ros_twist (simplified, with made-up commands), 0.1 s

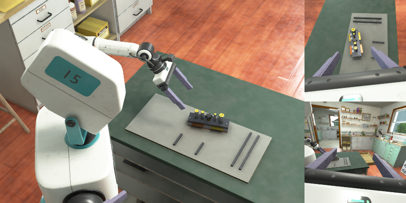R 191 -297 466, 84 54 -7, 53 -84 -8, 128. L 476 393 158, 55 -28 -79, -46 -89 0, 110. Base. Camera 161 -837 1363, 10 71 -70, 98 -19 -5

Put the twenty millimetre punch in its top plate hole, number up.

right_twist: {linear: {x: 0.000, y: 0.000, z: 0.000}, angular: {x: 0.00, y: 0.00, z: 0.00}}
right_gripper: {position: 0.128}
left_twist: {linear: {x: -0.023, y: 0.012, z: 0.050}, angular: {x: 0.00, y: 0.00, z: 0.00}}
left_gripper: {position: 0.110}
cmd_vel: {linear: {x: 0.000, y: 0.000}, angular: {z: 0.00}}
